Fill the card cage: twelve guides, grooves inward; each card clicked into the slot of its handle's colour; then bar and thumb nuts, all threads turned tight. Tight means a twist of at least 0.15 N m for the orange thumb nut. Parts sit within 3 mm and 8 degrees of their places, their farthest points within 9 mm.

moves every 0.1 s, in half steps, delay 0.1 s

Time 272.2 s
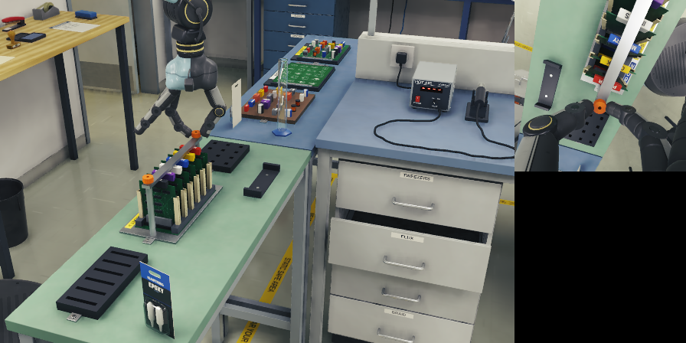C527 R464638580500600500401500511016t500478675i530622659m500518677r470619662e394483544

R502498501500600500500t500507498i500492506r500492506
R500498500500602500500i500492506r500493505
R500498500500602500500i500492505r500495503
R500498500498604499500i500492505
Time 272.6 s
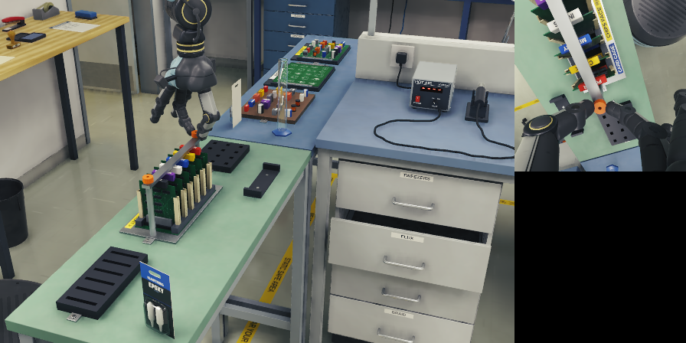C527 R464638580500600500435500576015t500479675i530612667m500518677r470608670e394480555

R500498500498604499500i500493504r500501499
R500498500500604500500i500493504m500489496
R500498500500604500500i500493504
R500500500500604500500
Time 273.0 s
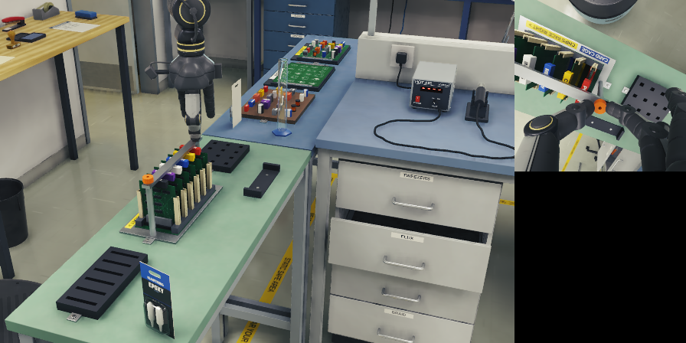C527 R464638580500600499507501600015t500479675i530603673m500518677r470603673e393478565

R500500500500604500500i500496502
R498498499500604500500
R498498499499604502500
R498500499499602502500t500507498i500498501m500488496r500505497
